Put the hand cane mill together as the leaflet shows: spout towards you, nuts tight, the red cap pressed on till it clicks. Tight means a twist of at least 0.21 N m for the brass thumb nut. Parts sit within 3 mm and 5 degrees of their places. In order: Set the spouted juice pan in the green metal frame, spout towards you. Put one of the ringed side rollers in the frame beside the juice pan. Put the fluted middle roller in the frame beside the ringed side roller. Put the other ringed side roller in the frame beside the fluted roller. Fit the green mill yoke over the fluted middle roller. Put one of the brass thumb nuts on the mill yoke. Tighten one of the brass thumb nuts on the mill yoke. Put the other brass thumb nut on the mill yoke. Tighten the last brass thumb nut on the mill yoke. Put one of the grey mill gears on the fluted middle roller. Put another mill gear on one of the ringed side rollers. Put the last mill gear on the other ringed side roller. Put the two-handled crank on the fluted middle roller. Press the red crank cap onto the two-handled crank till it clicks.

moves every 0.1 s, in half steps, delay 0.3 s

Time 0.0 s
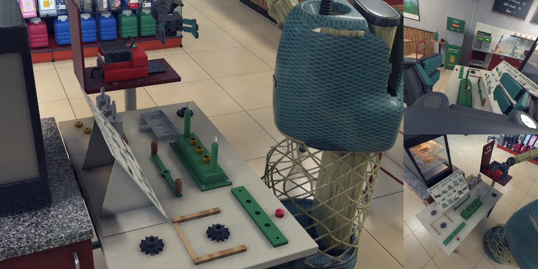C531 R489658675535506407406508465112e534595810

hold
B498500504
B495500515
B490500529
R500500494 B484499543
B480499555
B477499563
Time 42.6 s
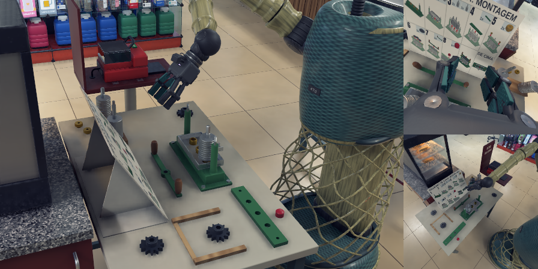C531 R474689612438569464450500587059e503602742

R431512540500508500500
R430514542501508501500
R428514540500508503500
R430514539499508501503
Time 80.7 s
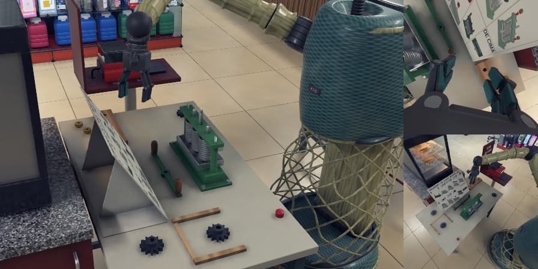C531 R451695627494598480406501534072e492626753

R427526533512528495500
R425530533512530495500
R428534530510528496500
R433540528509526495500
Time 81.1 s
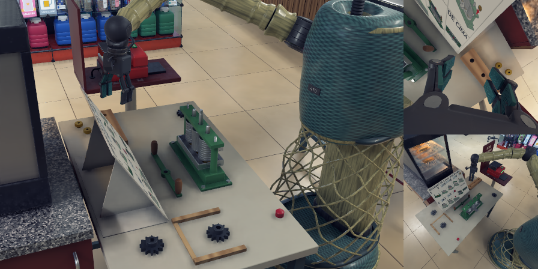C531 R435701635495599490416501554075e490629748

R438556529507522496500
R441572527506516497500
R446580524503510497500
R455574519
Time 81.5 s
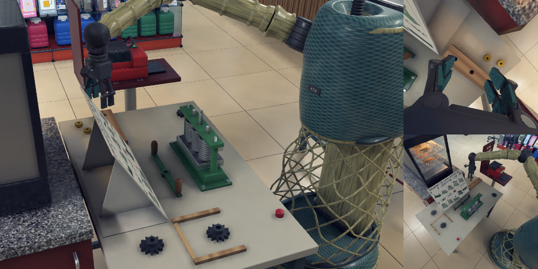C531 R419709642499600498428501570074e488633742

R470554514
R483532508
R491514502
R499504499501500501500
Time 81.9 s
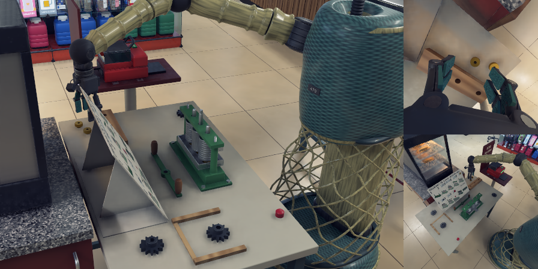C531 R408725647501600500433501574074e484642736

hold
hold
hold
hold
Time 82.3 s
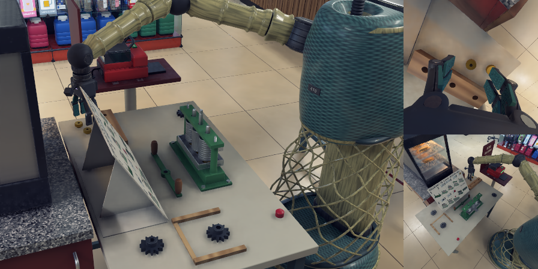C531 R406728648500600500433500574075e484645735

R501498499
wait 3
R501516499500500500484
R500536500500500500477
R499554501
R499556501
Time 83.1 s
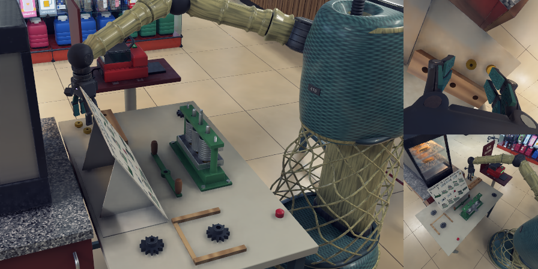C531 R406728648500600500433500574075e484645735

R501542501
R503526500
hold
hold
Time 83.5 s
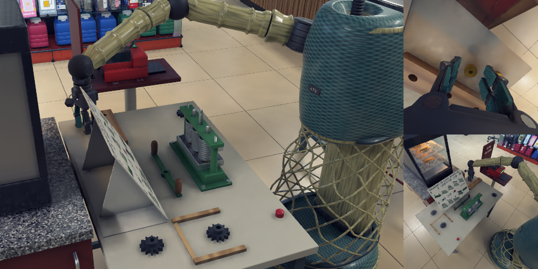C531 R406739648500600500433500574052e483650734

R500498500500500500463
hold
R501500499
hold
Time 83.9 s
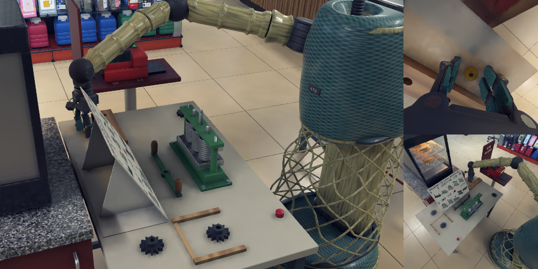C531 R406742648500600500433500574051e482651734

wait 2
R501494499
R501488499
R500478500
R501466499
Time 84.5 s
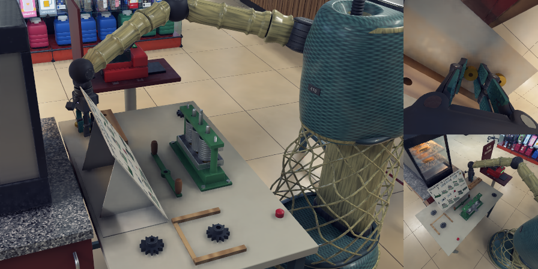C531 R406742648500600500433500574027e482651734

R507450496500498500500
R515436492500496500500
R522418486500494500500
R526406484500492500500
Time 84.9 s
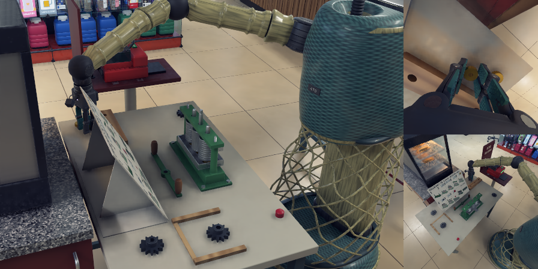C531 R406737648500600500433500574027e483649734

R528404483500490500500
R529408482501488499500
R538414477501484499500
R550424469500476500500
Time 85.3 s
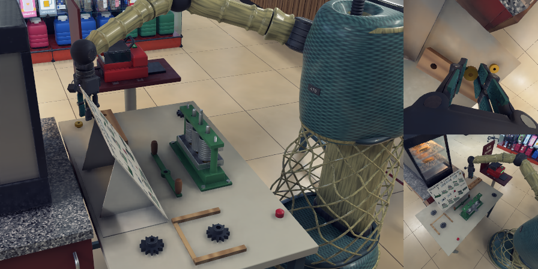C531 R410721646500600500430500571027e485641737

R566440460500468500500
R579458450501462499500
R585472448501458499500
R586480447500456497500
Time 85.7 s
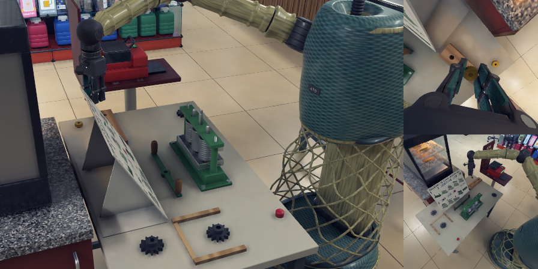C531 R418702641500600500421500561027e488632738

R585482448499458499500
R585484448499458499500
R585486448501458499500
R588488448501458499500
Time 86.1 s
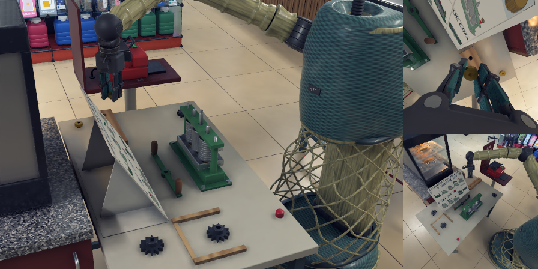C531 R436695630500600500406500535027e489627736

R586488447499458499500
R586486447499458499500
R585488448501458499500
R585490448501458499500
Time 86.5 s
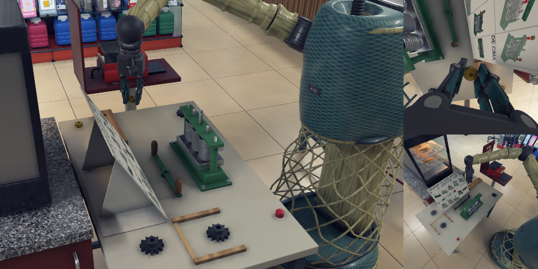C531 R455692618499600501400499503027e491623731

R586492447499458499500
R585490448499458499500e502502460
R583492452499460499500
R579494453500462500500
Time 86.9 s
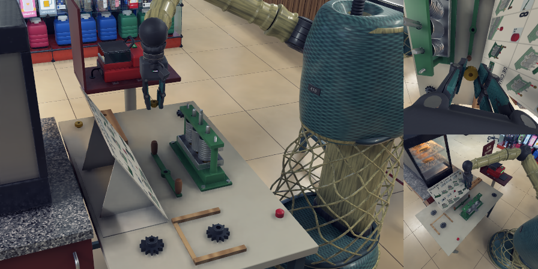C531 R473690607499600501404500471027e492621724

R580494452500460500500
R583494449501458499500
R585498448500464497500
R582504451499472499500
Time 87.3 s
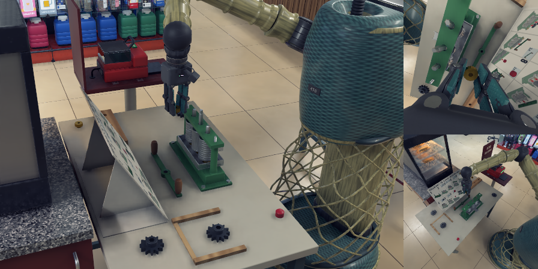C531 R491688596499600500417500444027e493620715

R572520457500482500500
R557534465500492500500
R534536478
R516526491
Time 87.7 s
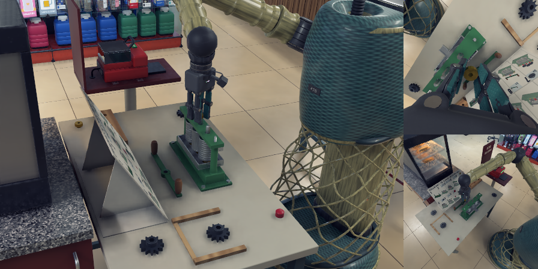C531 R509688585500600500435500424027e496619703

R506512500
hold
hold
R501498499
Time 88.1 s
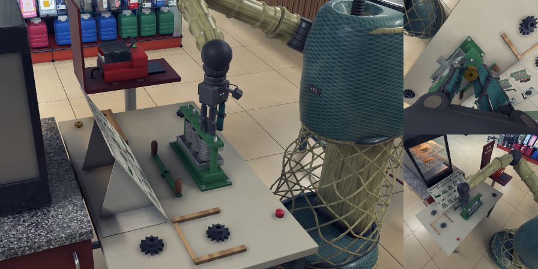C531 R518695580500600501438500421027e497621696

R504500496
R507502493
R509502492
R509502492
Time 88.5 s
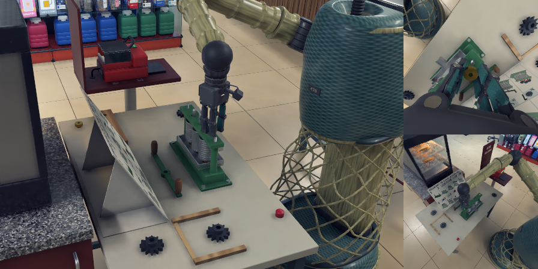C531 R518696580500600500438500421027e497622696

R510502493
R509502495
R504506496
R501508499
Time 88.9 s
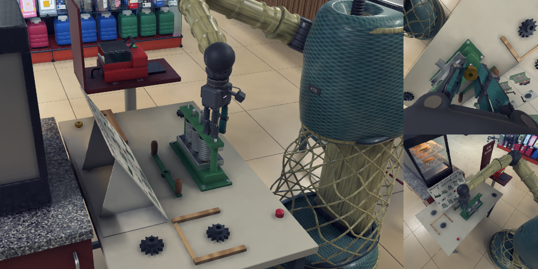C531 R520696578500600501438500421027e497622694

R500510500
R500510500
R501510501
R501510501
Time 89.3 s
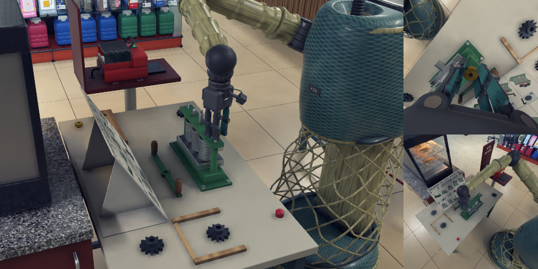C531 R520698577500600501438500421027e497622693

R500508500
R500508500
R501510499
R501508499
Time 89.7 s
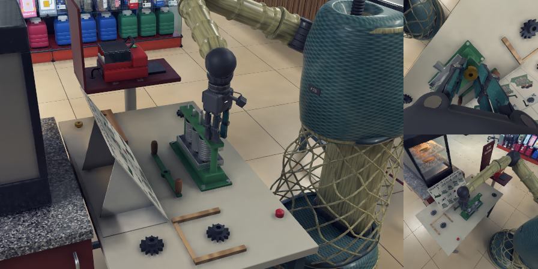C531 R520700578500600501438500421027e497623693

R501504499
hold
hold
R500500500
hold
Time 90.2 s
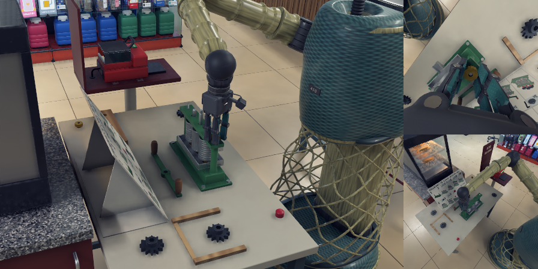C531 R520701577500600500438500421027e497624692

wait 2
R501502499500526500500
R501504499500556500500
R501506499499582501500
R501506499499598501500
R501506499499604501500
R501506499499606501500
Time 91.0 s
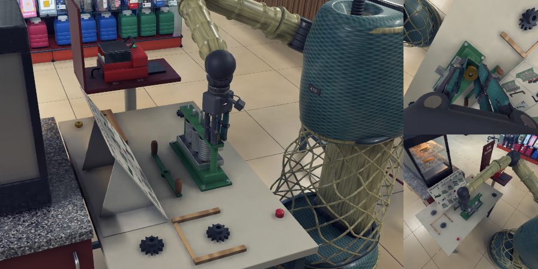C531 R520701577500600501424500435027e498622692

R501506499500608503500
R501506499500608503500
R501506499500608503500
R501506499501608501500
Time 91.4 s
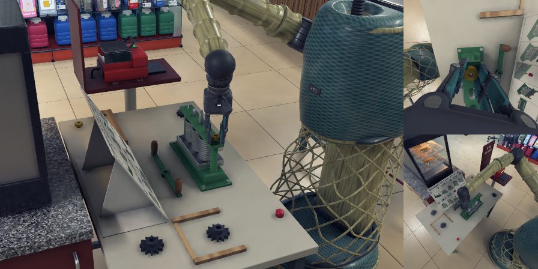C531 R520701577500600500400500506027e502614692

R501506499501610501500
R501506499500612503500
R501506499500612503500
R501508499501616501500e557446473
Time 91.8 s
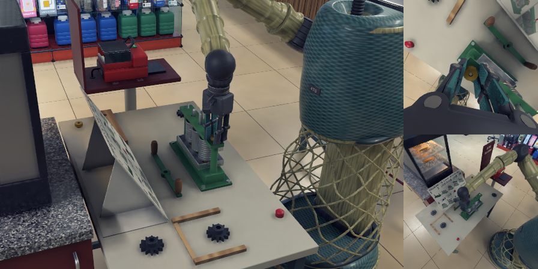C531 R520701577500600500436500576027e508605690

R501508499501616501500
R501508499501618501500
R503508500501612501500
R501508501501598501500
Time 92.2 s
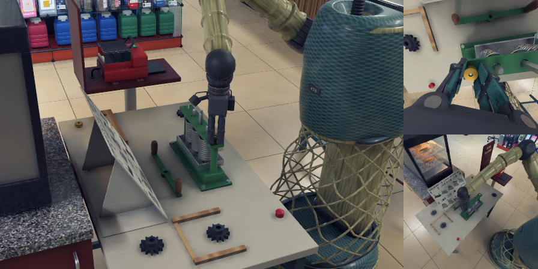C531 R520701577500600500515500599027e518594686

R501508501501574501500
R501508501501540501500
hold
hold
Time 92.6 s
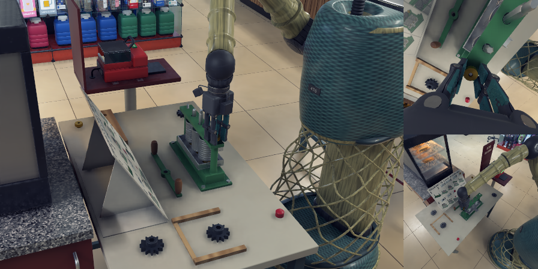C531 R520701577500600500582500557027e530585681

R501506501500474500512
R501504501501444499500
R500500500500418500500
R500498500500400500500
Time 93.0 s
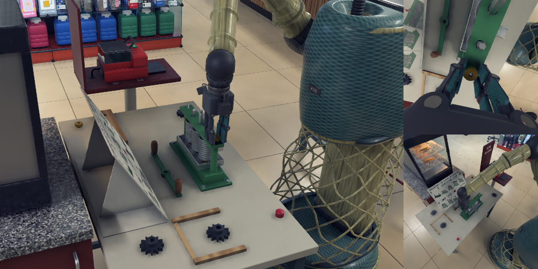C531 R520701577500600500591500542027e534583679

R500498500500390500500e445544523
R499500499501388499500
R500502500501388499500
R500502500501390499500
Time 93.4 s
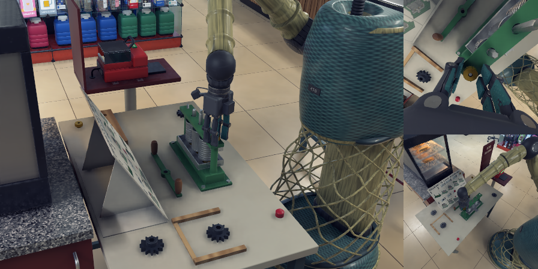C531 R521702577500600500553500585039e524589683

R500500500500388497500
R501500499499390499500
R500500500500392500500
R500500500501392499500
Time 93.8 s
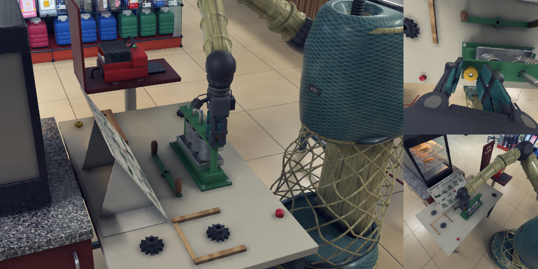C531 R520702577499600501472499596039e513600688

R501500499501394499500
R501502499501394499500
R500500500500394500500
R500500500499394499500
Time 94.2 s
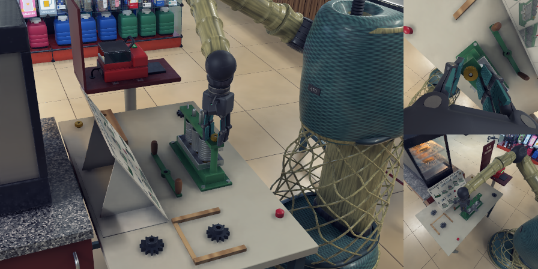C531 R520702577500600500410499544039e504610691

R501500501501394499500
R500500500501394499500
R500500500501394499500
R500500500501394499500
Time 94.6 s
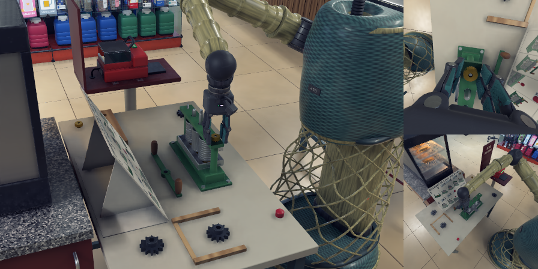C531 R520702577499600500406499466039e499619692

R501500499500392500500
R501502499500392500500
R501500499501394499500
R500500500501398499500
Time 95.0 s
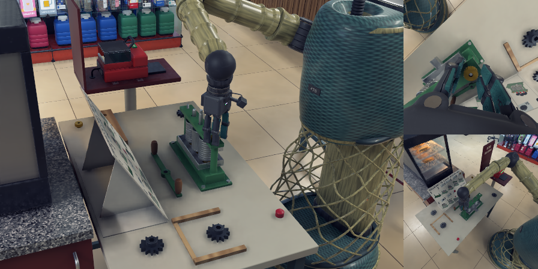C531 R520702577500600500459500409039e495627693

R500500500500398500500
R501500501500398500500
R500500500500400500500
R500500500501412499500
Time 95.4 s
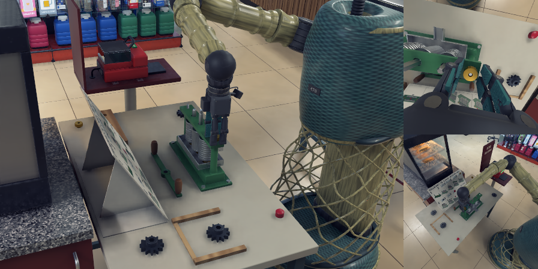C531 R520702577500600500537500407039e493634693

R500500500501428499500
R501498499500458500500
hold
hold
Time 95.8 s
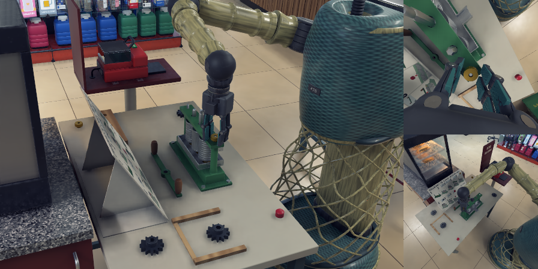C531 R520702577500600500590500456039e491639693

hold
hold
R500500500
R500502500
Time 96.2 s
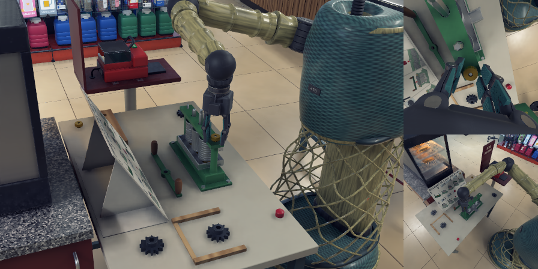C531 R521702577500600500596500473039e491640693

hold
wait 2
R500500500500526500480
R500500500500554500500
R500498500499578501500
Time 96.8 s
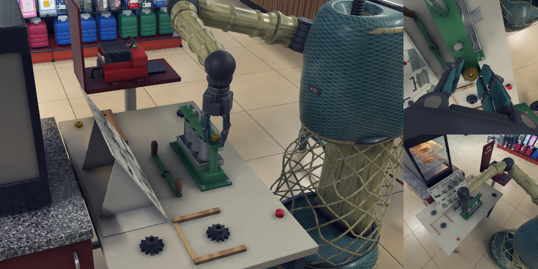C531 R520702577500600500596500473039e491640693

R500498500500596503500e506480500
R500498500500602500500
R500498500500604500500
R500498500501604501500
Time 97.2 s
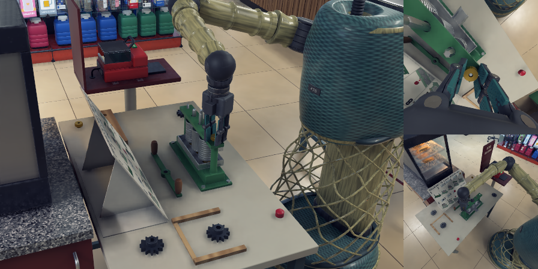C531 R520702577500600500575500433027e491637693

R500498500500602503500
R500500500500604503500
R500500500500604503500
R500500500499604501500
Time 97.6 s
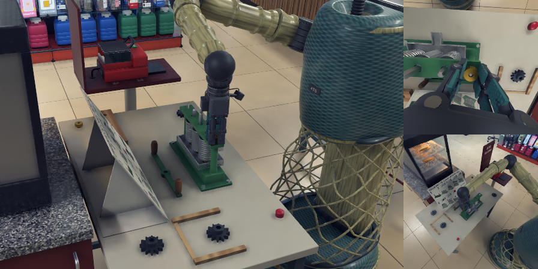C531 R520702577500600500506500400027e493632693

R500500500499602501500
R501500499499602501500
R501500499500604503500
R500500500500608503500
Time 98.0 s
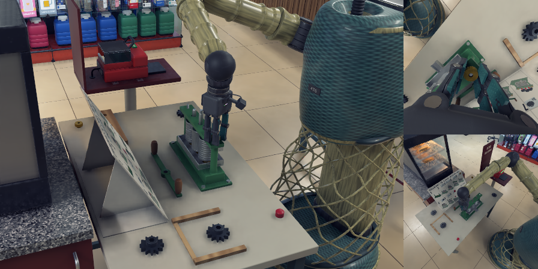C531 R520702578500600500434500425027e496625693

R500500500500608503500
R500500500500608503500
R500500500500608503500
R500500500500608503500
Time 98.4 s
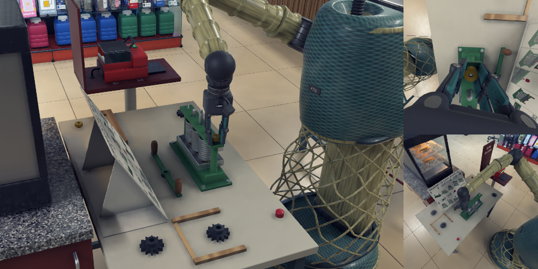C531 R520702578500600500400500495027e500617692

R500500500500608503500
R500500500500608503500
R500500500501610501500
R500500500501612501500
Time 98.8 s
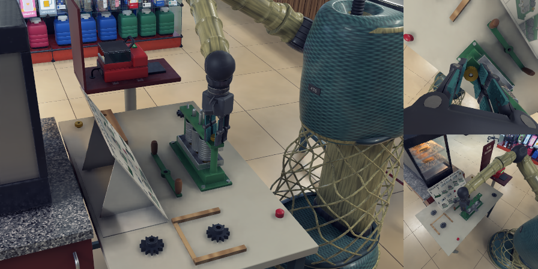C531 R520702577500600500428500569027e505608691

R500500500503614503500
R500502500503614503500
R501502501503612503500e564446472
R501502501501614501500
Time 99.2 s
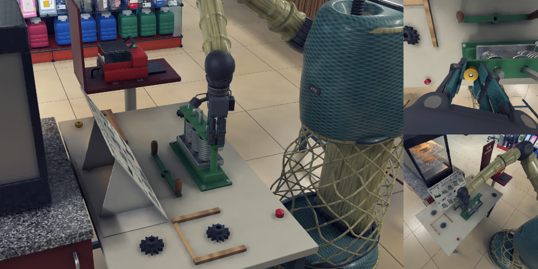C531 R520702577501600499504500600027e513599688

R501502501501604501500
R501502501503586503500
R501502501503556503500
R501502501501524501500
